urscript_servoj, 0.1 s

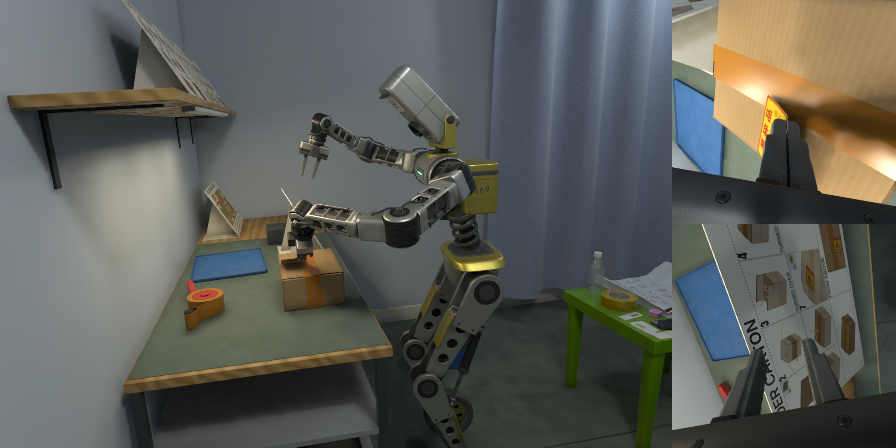R joints 101 50 -70 94 84 -105 123, 506 -273 344, 33 -4 -94, -93 -15 -32, 34. L joints 68 51 -68 89 106 -67 -141, 509 160 144, 11 -63 -77, -12 76 -64, 0. Torso joints 406. Base. Camera 380 1483 556, 2 -97 -23, -100 0 -6
servoj([1.7621, 0.8722, -1.2207, 1.6338, 1.4579, -1.8375, 2.1464]) # right
rq_move(176) # right
servoj([1.1831, 0.8864, -1.1882, 1.5551, 1.8477, -1.1637, -2.4562]) # left
rq_move(255) # left
set_torso([0.406])
set_base([0.000, 0.000, 0.0000])

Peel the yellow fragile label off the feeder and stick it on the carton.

servoj([1.8390, 0.7225, -1.2896, 1.5281, 1.5431, -1.8265, 2.2525]) # right
rq_move(206) # right
servoj([1.1887, 0.8932, -1.1985, 1.5573, 1.8555, -1.1573, -2.4609]) # left
set_base([0.000, 0.000, -0.0002])
